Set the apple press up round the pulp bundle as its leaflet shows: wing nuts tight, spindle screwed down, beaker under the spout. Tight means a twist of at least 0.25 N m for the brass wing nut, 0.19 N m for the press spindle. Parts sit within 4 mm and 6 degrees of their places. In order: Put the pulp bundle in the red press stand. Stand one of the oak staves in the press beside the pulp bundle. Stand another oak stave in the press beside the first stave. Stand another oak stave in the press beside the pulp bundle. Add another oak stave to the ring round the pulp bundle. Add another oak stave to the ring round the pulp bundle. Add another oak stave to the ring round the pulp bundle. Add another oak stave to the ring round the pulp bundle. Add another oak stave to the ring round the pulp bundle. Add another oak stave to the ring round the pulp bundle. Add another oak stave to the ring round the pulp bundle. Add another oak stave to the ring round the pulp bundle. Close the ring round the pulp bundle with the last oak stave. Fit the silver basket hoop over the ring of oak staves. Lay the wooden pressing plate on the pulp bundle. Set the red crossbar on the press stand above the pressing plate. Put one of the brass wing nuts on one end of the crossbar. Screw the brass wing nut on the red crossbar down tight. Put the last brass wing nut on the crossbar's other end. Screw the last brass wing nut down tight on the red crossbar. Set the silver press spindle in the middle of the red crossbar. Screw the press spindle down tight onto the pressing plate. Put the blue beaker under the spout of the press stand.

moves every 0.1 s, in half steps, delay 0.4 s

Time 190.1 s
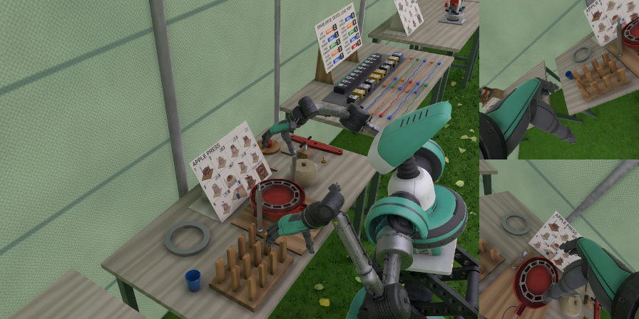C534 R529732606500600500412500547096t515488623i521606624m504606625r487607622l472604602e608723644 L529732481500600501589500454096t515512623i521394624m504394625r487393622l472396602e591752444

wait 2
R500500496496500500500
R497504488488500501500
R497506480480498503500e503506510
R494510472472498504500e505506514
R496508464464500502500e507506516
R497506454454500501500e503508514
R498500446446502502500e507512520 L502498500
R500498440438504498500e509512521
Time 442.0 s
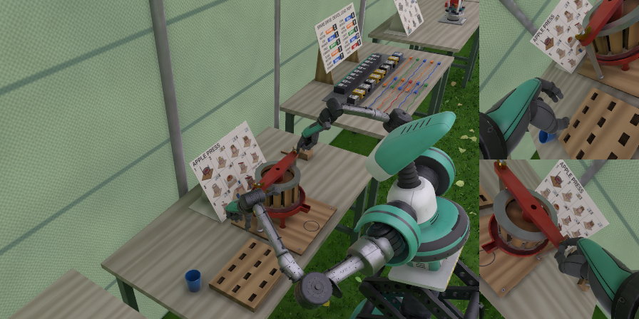C534 R569762647514599496406514530000t533578595i525607623m506540564r490538558l478537554e660742664 L493772548500600500549500413042t515482624i524425625m506425625r490460566l479461560e543762463

R511500545i500507498
R529500536i500507498
R540500521
R537500508i498501500
R522498502i497498501
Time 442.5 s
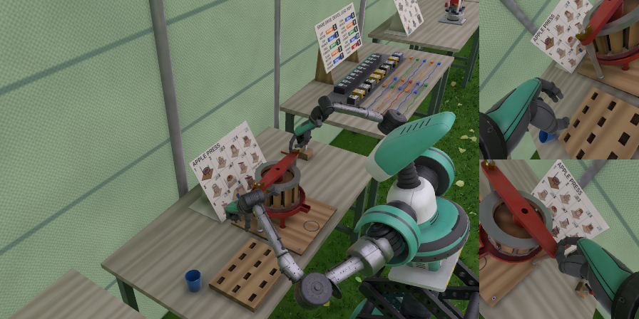C534 R561762651514599496405515529000t533578595i531605622m506540564r490538558l478537554e654742663 L493772548500600500549500413042t515482624i524425625m506425625r490460566l479461560e543762463

Ri496497501
Ri496497502
Ri496496502
hold
R510500495i499495502
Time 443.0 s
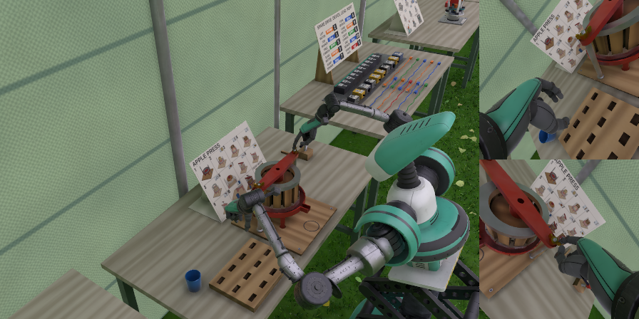C534 R568763656514599496405514529000t533578595i531615619m506540564r490538558l478537554e661744665 L493772548500600500549500413042t515482624i524425625m506425625r490460566l479461560e543762463

R517500489i499494502
R521500481i500493502
R516498475
R506498474i501494502e504492500
R500498474i502494502
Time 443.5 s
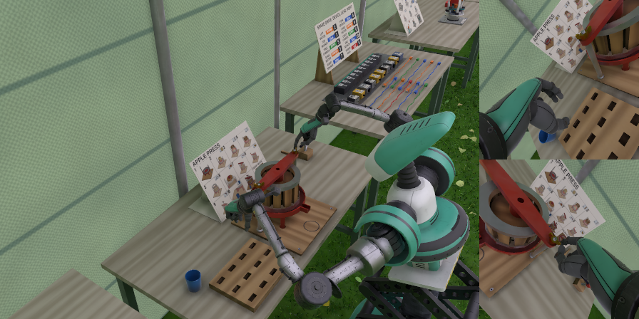C534 R569763656514599496406514530000t533578595i527613620m506540564r490538558l478537554e662744665 L493772548500600500549500413042t515482624i524425625m506425625r490460566l479461560e543762463

R496498474i502494502
R496498474i505494502
R496498476i507495502
R496498476i509495502
Ri510497501
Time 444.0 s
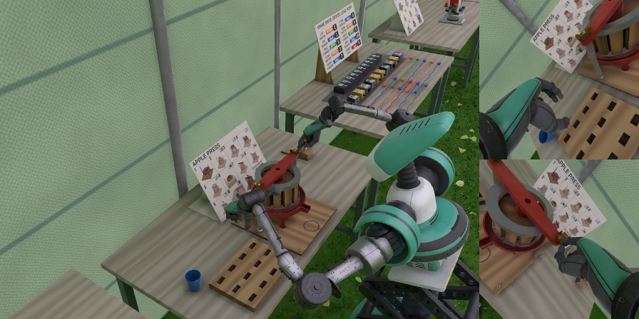C534 R571763651514599496406514531000t533578595i523610621m506540564r490538558l478537554e664743665 L493773549500600500549500413042t515482624i524425625m506425625r490460566l479461560e543762463

Ri511498501
Ri512500500
Ri513500500
R495500482i514500500
R493500480i515500499
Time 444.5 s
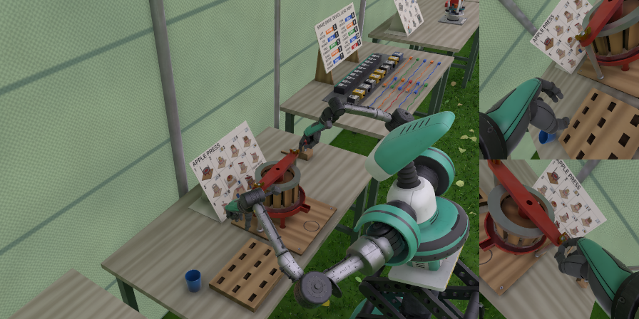C534 R571763649513599496406514533000t533578595i521606623m506540564r490538558l478537554e663743665 L493772549500600500549500413042t515482624i524425625m506425625r490460566l479461560e543762463

R490500475i516500499
R490500473
R490500471i518502498
Ri519503498
R490498473i520503498
Ri522504497
hold
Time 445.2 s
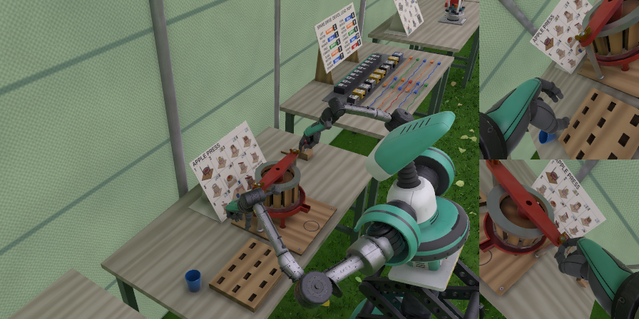C534 R571763649513599496407514534000t533578595i522605623m506540564r490538558l478537554e662742665 L493772549500600500549500413042t515482624i524425625m506425625r490460566l479461560e543762463

Ri524503497
R491500479i525503496
R493500490i526503496
R496498504i527503496
R501496518i526505495
R502492522i522506494
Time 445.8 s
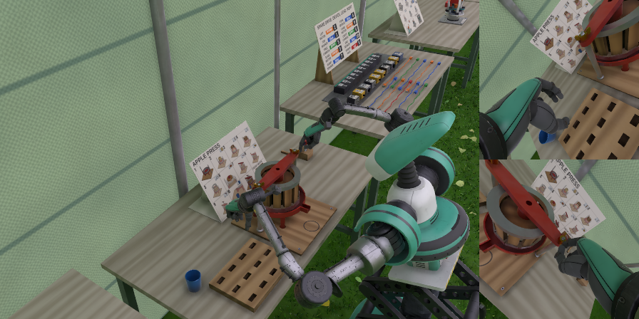C534 R571763648513599496407514535000t533578595i521606623m506540564r490538558l478537554e662742665 L493772549500600500549500413042t515482624i524425625m506425625r490460566l479461560e543762463

R501478514i519506494
R498460506i513507494
R498442498i509507496
R498436494i506506496
R500448498i488499503
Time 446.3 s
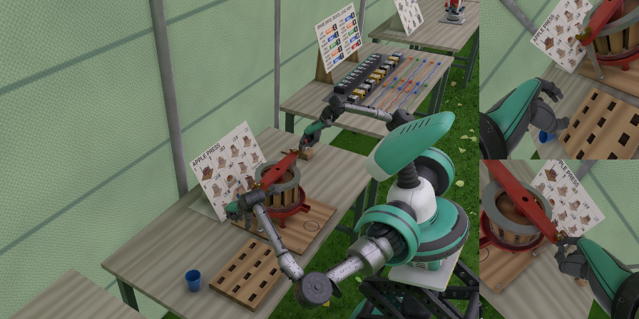C534 R572763652514599496407514533000t533578595i535606622m506540564r490538558l478537554e664743665 L493772549500600500549500413042t515482624i524425625m506425625r490460566l479461560e543762463

R500466502i483497504
R500500502i486496504e504496500
R500528500i493497502e514508503
R502530500i495499501e512510503
R502514500i497500500e506506502
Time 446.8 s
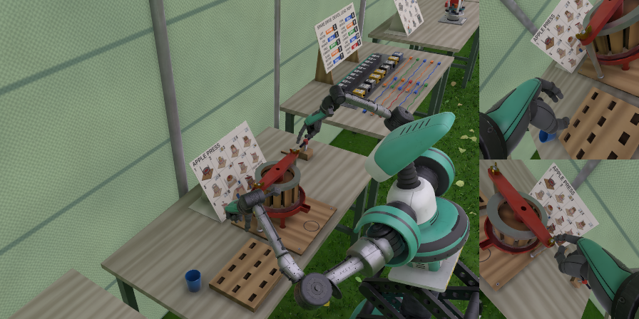C534 R572751653514599496406514530000t533578595i546614617m506540564r490538558l478537554e661740664 L493772548500600500549500413042t515482624i524425625m506425625r490460566l479461560e543762463

hold
hold
hold
R500500500t500498502
Rt499484516i498499501m500498512r500500501
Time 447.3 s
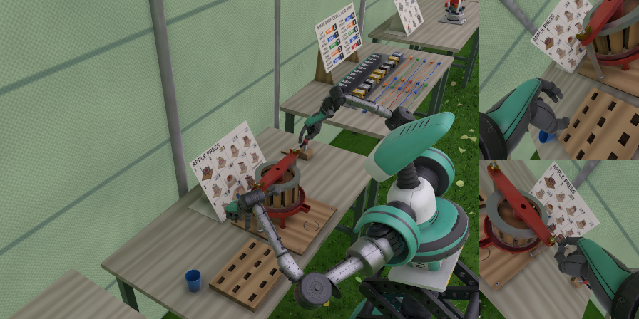C534 R572754654514599496405514529000t533578595i529610621m506540564r490538558l478537554e663740664 L493772548500600500549500413042t515482624i524425625m506425625r490460566l479461560e543762463

Rt494458529i496497502m499511540r500500502l501500501
Rt489432528i495496503m500541557r500501505l501500502
Rt487433515m500565546l501501504
Rt487449501m501556521
Rt492472496
Rt496487496m501511499r500501501
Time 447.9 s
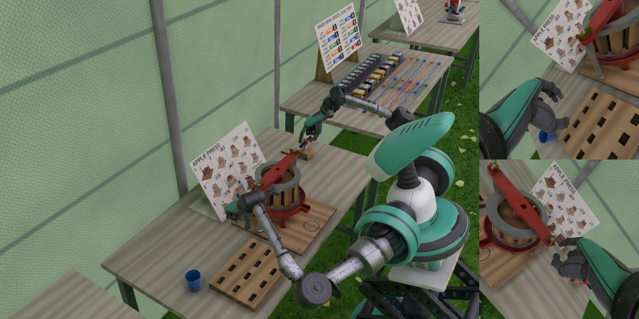C534 R572754654514599496405514529000t532563610i527609622m506538579r490538559l478537555e663740664 L493772548500600500549500413042t515482624i524425625m506425625r490460566l479461560e543762463

Rr500501501l500501501
R501504510t499507500i500495501m500493500r500501502
R502514530500504502500t499514501i500489501m500487500r500501502
R502528558500508502500t500517501i500488500m500487500
R503540580502510504500t500515501i500488500m500488500
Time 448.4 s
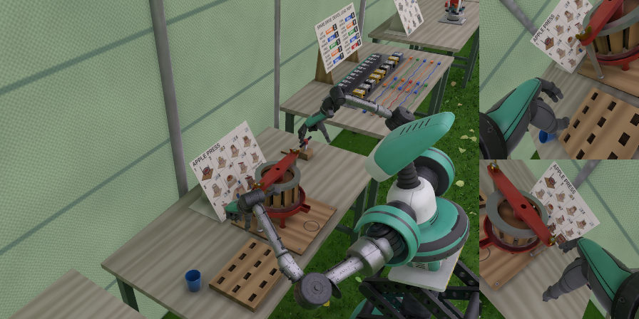C534 R572754654514599496405514529096t516490623i524606624m506605625r490539564l479538559e663740664 L493772548500600500549500413042t515482624i524425625m506425625r490460566l479461560e543762463

R504546594502510504500t500513500i500488500m500488500
R505548598502512506500t500511500i500487500m500488500
R505550600502512506500t500505500i500488500m500489500
R505552602502512506500t500503500i500495500m500495500e520514501
R505550600502512506500t500499500i500499500m501500500
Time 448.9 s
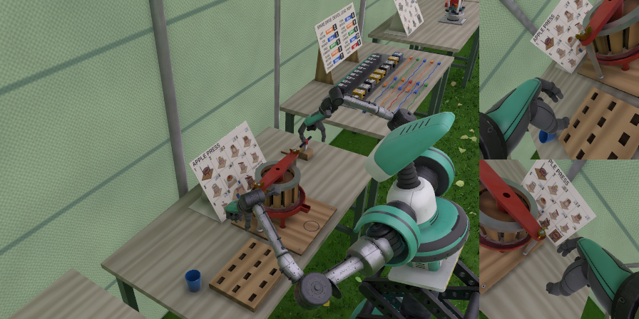C534 R572760666512599496407512534067t515508624i524590625m506589625r490540566l478539559e666743665 L493772548500600500549500413042t515482624i524425625m506425625r490460566l479461560e543762463

R505548600504512506500t500505500i500498500m500499500r500500499l501500499
R505552600504512504500t500501500i500498500m500498500r500500501l501500500
R505552600502512506500t500503500r500501500
R503550600502512506500t500508499i500495500m500495500r500500498l500500499
R505550600504512506500t500499500i500499500m500499500r500500499l500500501
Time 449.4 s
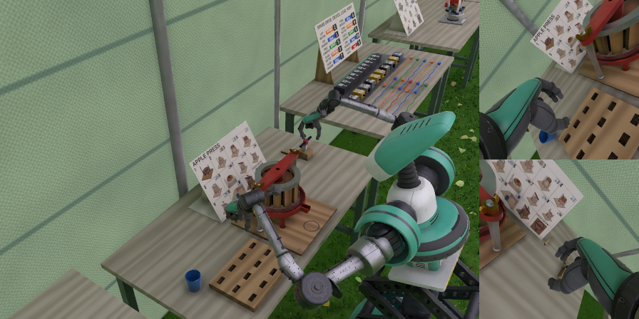C534 R573772691507600497410508544048t515515624i524578625m507579625r490540566l478539559e670748665 L493772548500600500549500413042t515482624i524425625m506425625r490460566l479461560e543762463

R503548598504512506500t500498500i500501500m500501500r500500501
R503548596504512506500l500500501
R502542584502512504500r500500501
R502534564502510504500
R501520540
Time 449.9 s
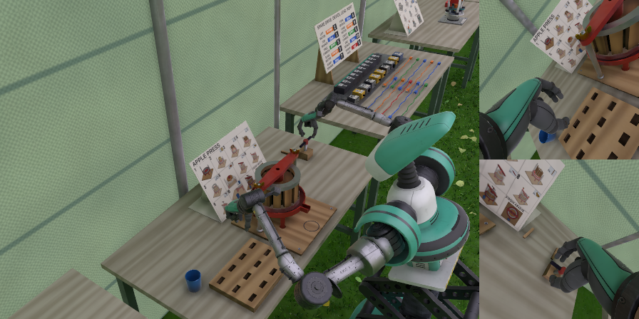C534 R575785717503600498415504552039t515520624i524574625m506575625r490540565l479539559e667752666 L493772548500600500549500413042t515482624i524425625m506425625r490460566l479461560e543762463

R499506518
hold
hold
hold
R498524500502500500500
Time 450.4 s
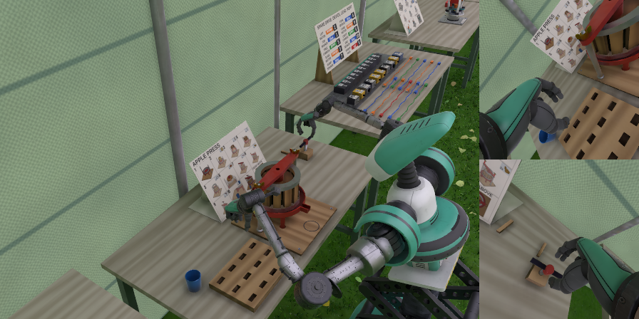C534 R575794733500600499419501559044t515518624i524576625m506577625r490540566l479539560e658755665 L493772548500600500549500413042t515482624i524425625m506425625r490460566l479461560e543762463

R496548502e502512500
R498560502
R500550502
R500530498
R500512498
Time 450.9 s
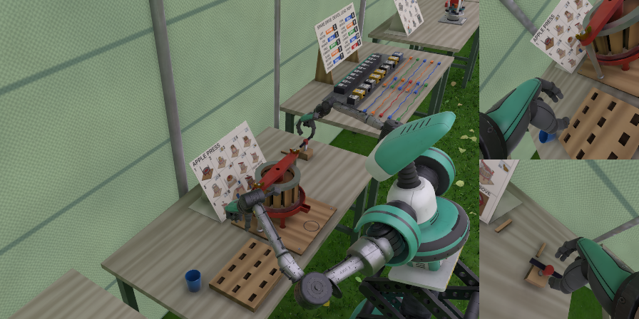C534 R575797733500600500419500559044t515518624i524576625m506577625r490540566l479539560e657756665 L493772548500600500549500413042t515482624i524425625m506425625r490460566l479461560e543762463

hold
hold
hold
Rt500505500i500495500m500495500
hold
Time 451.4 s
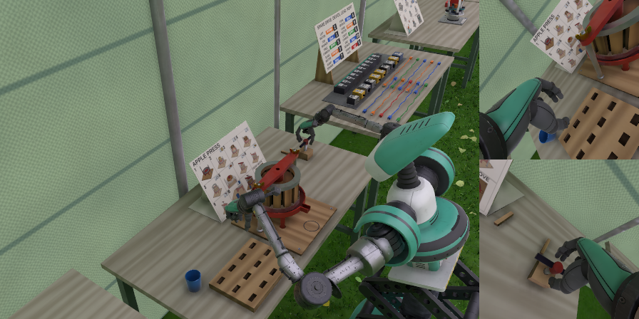C534 R575805734500600500419500559044t515518624i524576625m506577625r490540566l479539560e657759665 L493772548500600500549500413042t515482624i524425625m506425625r490460566l479461560e543762463

Rt500505500i500495500m500495500
Rt500504500i500495500m500495500
Rt500504500i500495500m500495500
Rt500504500i500495500m500495500
Rt500504500i500495500m500495500
Rt500504500i500495500m500495500
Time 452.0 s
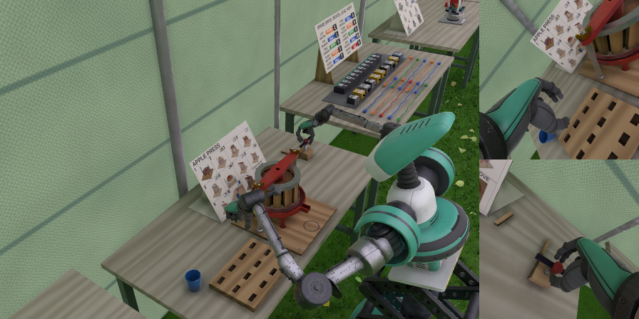C534 R575805734500600500419500559034t515522624i524571625m506571625r490540566l479539560e657759664 L493772548500600500549500413042t515482624i524425625m506425625r490460566l479461560e543762463

Rt500504500i500495500m500495500
Rt500499500i500495500m500495500
Rt500504499i500498499m500499499
Rt501513497i499496498m500497498r500500498l500500498
Rt502521494i499494497m500494497r500500497l501500497
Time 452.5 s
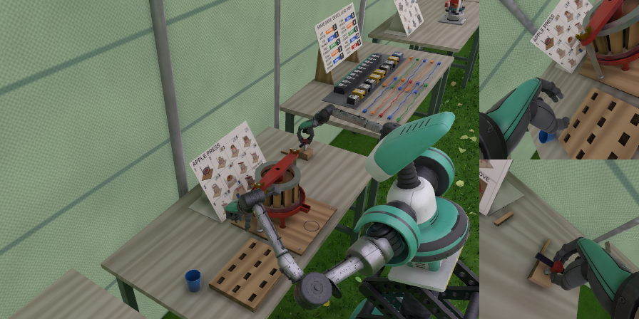C534 R575805734500600500419500559022t515527625i524564626m506564625r490540566l479539560e657759664 L493772548500600500549500413042t515482624i524425625m506425625r490460566l479461560e543762463

Rt502521493i498491497m499492496r500500497
Ri498489497m499490496r500500497l501501497
Rr500500497
R502488500t501518494r500500497l500500498
R502468500r500500497l500500498
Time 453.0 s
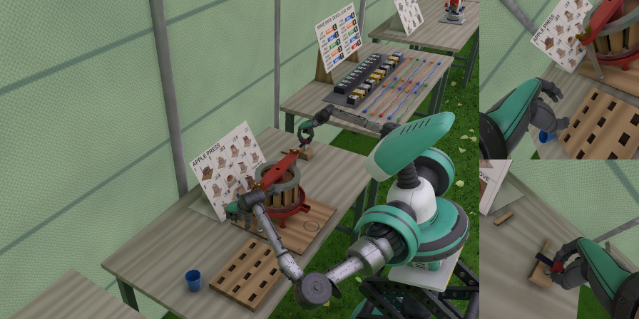C534 R575806734500600500419500559018t515529624i524563625m507563625r490540564l479539558e657759664 L493772548500600500549500413042t515482624i524425625m506425625r490460566l479461560e543762463

R500448500
R500436498t501519494r500501497l500501498
R500428496
R496416494l500501498
R485408481r499501498l500501498
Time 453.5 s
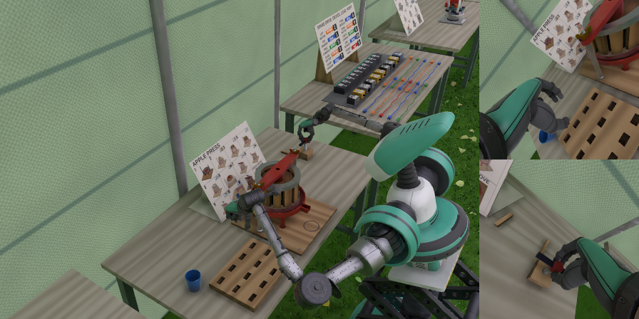C534 R575802734500600500419500559018t515529624i523563625m506562625r490540560l479540554e657758665 L493772548500600500549500413042t515482624i524425625m506425625r490460566l479461560e543762463

R469404464
R456412445e483462493
R445426432r500502499e483466491
R441440422e479472491
R438446416
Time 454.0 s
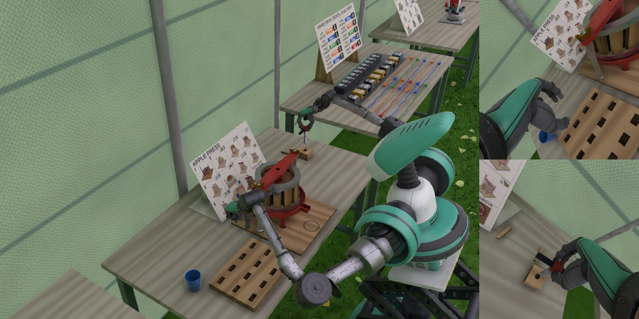C534 R573785732500600500419500559018t515530624i523562625m506562625r490541557l478541552e656752664 L493772548500600500549500413042t515482624i524425625m506425625r490460566l479461560e543762463

R440450412
R444452410
R448452409
R450450407e473472484
R453450405
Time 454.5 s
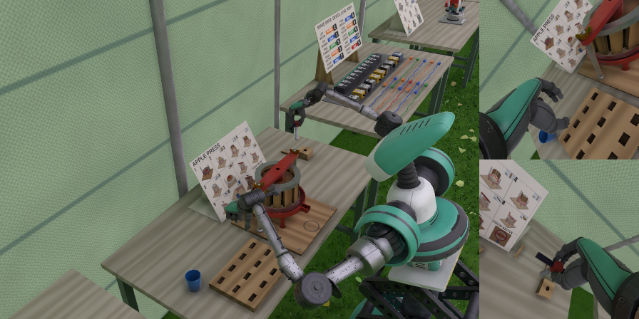C534 R559767714500600500419500559018t515530624i523562625m506562625r490543555l478542551e650744663 L493772548500600500549500413042t515482624i524425625m506425625r490460566l479461560e543762463

R455450403
R459450403
R461450402
R465450402
R469452398e464468470
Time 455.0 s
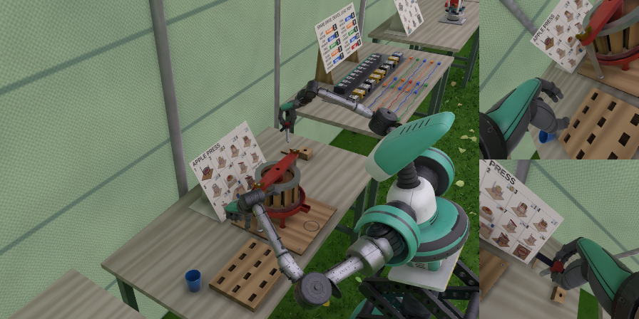C534 R545755691500600500419500559018t515530624i523562625m506562625r490543555l478542551e643738659 L493772548500600500549500413042t515482624i524425625m506425625r490460566l479461560e543762463

R473452398e468462470
R477450397
R479452397
R481450395500500500500
R487454395
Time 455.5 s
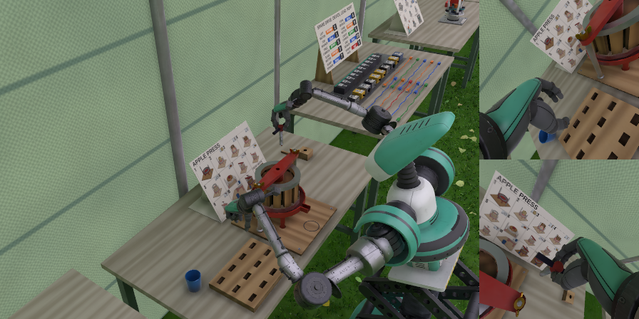C534 R536743666500600500419500559018t515530624i523562625m506562625r490543555l478542551e634732653 L493772548500600500549500413042t515482624i524425625m506425625r490460566l479461560e543762463

R490460390
R493482398
R494514410e487494481
R498540438
R500550468
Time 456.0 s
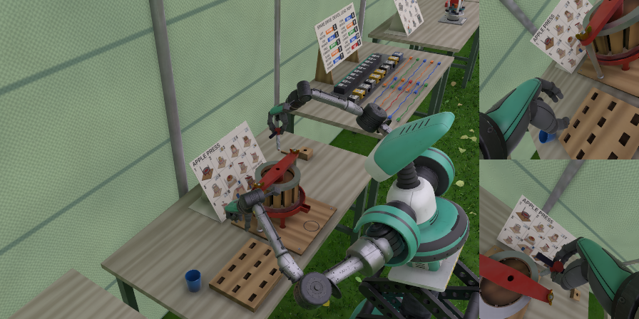C534 R531733643500600500419500559018t515530624i523562625m506562625r490543555l478542551e626724644 L493772548500600500549500413042t515482624i524425625m506425625r490460566l479461560e543762463

R501540492
R502522500
hold
hold
hold
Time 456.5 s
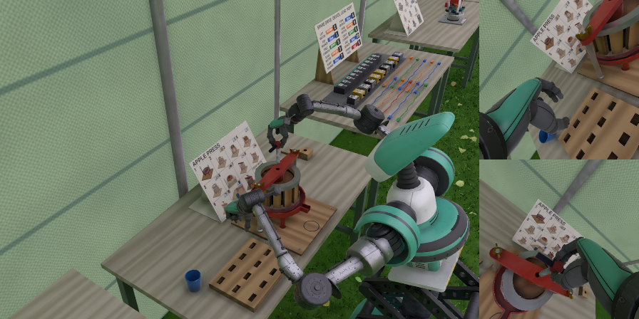C534 R530738624500600501419500559018t515530624i523562625m506562625r490543555l478542551e622723640 L493772548500600500549500413042t515482624i524425625m506425625r490460566l479461560e543762463

R500504500500500502500
R502510500500500504500
R502512500500500504500
R502508500
R502508500
R502508500
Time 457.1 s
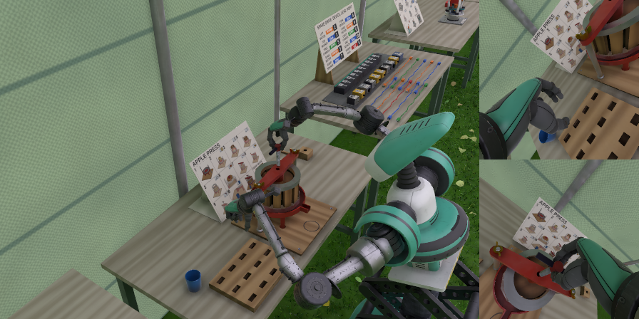C534 R530740623500600500419500559018t515530624i523562625m506562625r490543555l478542551e622725641 L493772548500600500549500413042t515482624i524425625m506425625r490460566l479461560e543762463

R500510500
R500508500
R502508500
R502504500
hold
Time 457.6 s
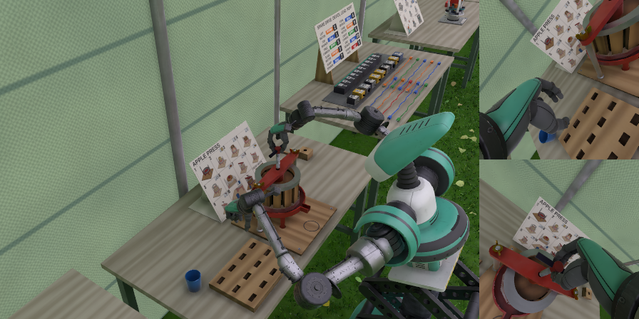C534 R530744624498600500419498559018t515530624i523562625m506562625r490543555l478542551e623727643 L493772548500600500549500413042t515482624i524425625m506425625r490460566l479461560e543762463

R500500498
hold
Rt501519494i499489496m500492497
hold
R500500500500508500500
R500500500500524500500
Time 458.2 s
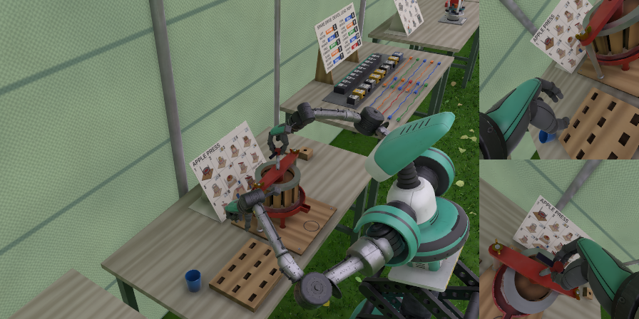C534 R530745624498600500419498559018t515529624i524562625m506562625r490543555l478542551e623728644 L493772548500600500549500413042t515482624i524425625m506425625r490460566l479461560e543762463

R500500498500536500500
R500500498500542500500
R500500500500542500500e482484471
R502500500502542500500t505519495m500490496
R502500500502542500500e484480467
R500500500500542500500e485474463
R500500500500540500500e485474461
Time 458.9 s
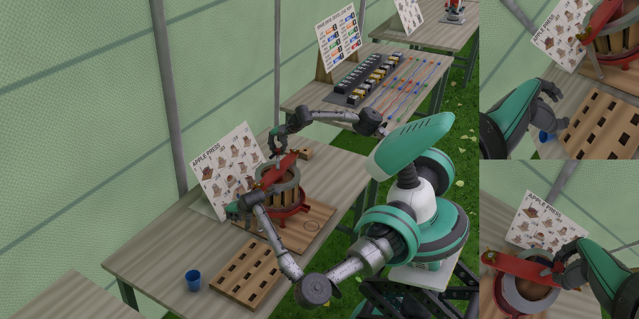C534 R530745624498600501430498572017t513530624i524561625m506563625r490543555l478542551e620726640 L493772548500600500549500413042t515482624i524425625m506425625r490460566l479461560e543762463

R502500500500540500500t506519494i497490497e485476459
R502498500500532500500
R500492500500518500500
R500488500
hold
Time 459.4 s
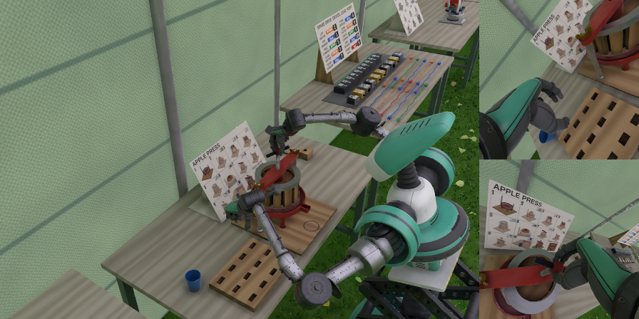C534 R530745624498600501460498592017t512530624i525561625m507563625r490543555l478542551e616721632 L493772548500600500549500413042t515482624i524425625m506425625r490460566l479461560e543762463

hold
Rt506519494
hold
R502492500t505515496i499492497m499492497
Rt501505499i500497499m500497499
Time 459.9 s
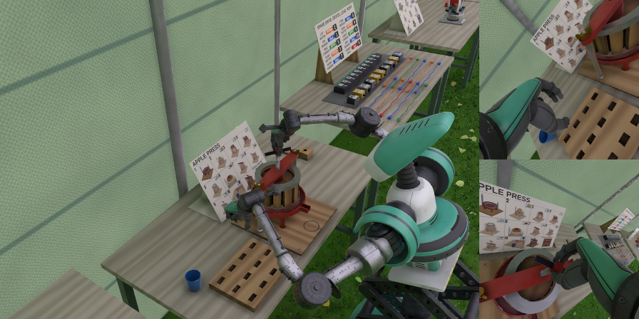C534 R530745624499600502477498597018t514529624i524562625m507563625r490543555l478542551e614719627 L493772548500600500549500413042t515482624i524425625m506425625r490460566l479461560e543762463

Rt499500500i500501500m500501500
Rt499499500i499502500m500502500
Rt499499500i499502500m500502500
Rt500498500i500502500m500502500
Rt500495500i500506500m500506500r500499501l500499501
Rt501490500i500511500m500511500r500499502
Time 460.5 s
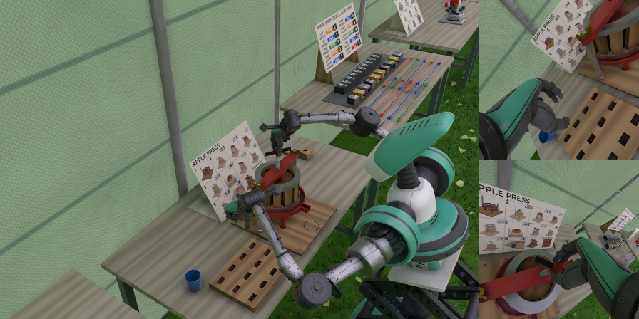C534 R530744624498600502477498597021t514528625i524563626m507564626r490543555l478542551e614719627 L493772548500600500549500413042t515482624i524425625m506425625r490460566l479461560e543762463

Rt501486500i500515500m500515500r500498506l501498505
Rt501484500i500517500m500516500r500499504l501499504
Rt501483500i500517500m500517500r500499507l501498504
Rt500482500i500517500m500517500l501499503
Rt500482499i500516500m500518499r500499504
Rt500486498i500514498m500515499r500500502l500500502
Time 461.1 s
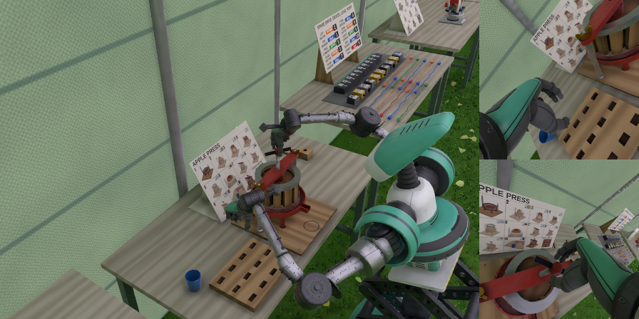C534 R530744624498600502477498597042t514518625i523575626m506575626r490542558l478540553e614719627 L493772548500600500549500413042t515482624i524425625m506425625r490460566l479461560e543762463

hold
Rr500500501l500500501
Rl500500501
hold
hold
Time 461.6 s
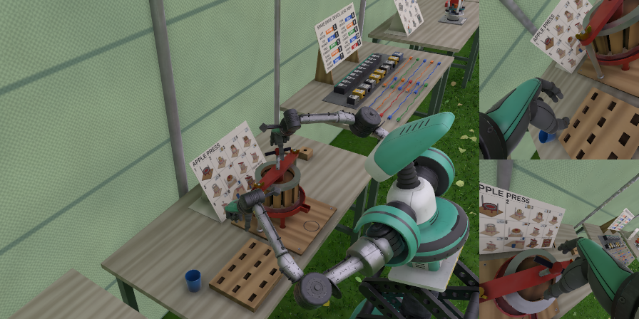C534 R530744624498600502477498597096t515491624i524603625m507602625r490540565l479539558e614719627 L493772548500600500549500413042t515482624i524425625m506425625r490460566l479461560e543762463

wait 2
R502498498e504492498
R506498496e506486498
R508498495e508486499
R510500495e508488501
R510502493
R511502491
R511500491500500498500
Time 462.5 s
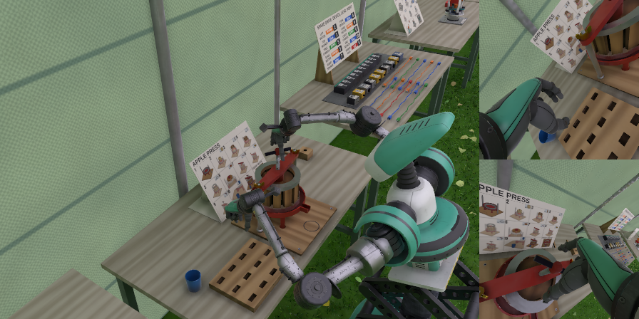C534 R530744623498600502477498597096t515488623i523601626m507606625r490540566l478539559e615717627 L493772548500600500549500413042t515482624i524425625m506425625r490460566l479461560e543762463

R513500491e508490501
R513500491e514484501
R515502491498500500500e514484503
R515502491
R515502491498500498500
